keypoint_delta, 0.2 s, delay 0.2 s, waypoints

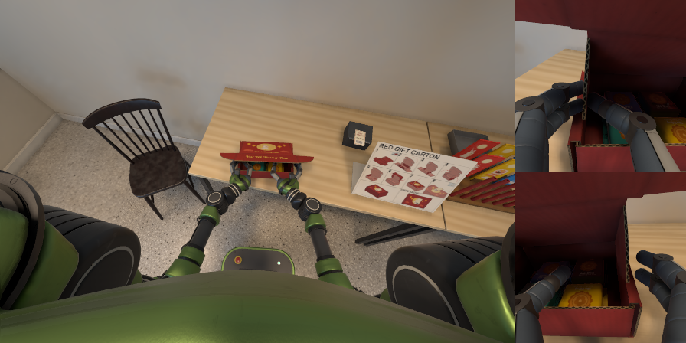R 125 788 427, -2 18 98, 100 0 2, 76, tips 0 -44 146, 12 49 146, -12 49 146. L -58 788 446, 12 17 98, 99 0 -12, 0, tips 0 -8 140, 12 -24 146, -12 -24 146. Base. Camera 1694, 0 90 45, 100 0 0

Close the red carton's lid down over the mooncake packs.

R511467432510532495501534490t500500500i500495500m500496500 L500499501504502498495502500t500492495i500508499m500507498 B500500500
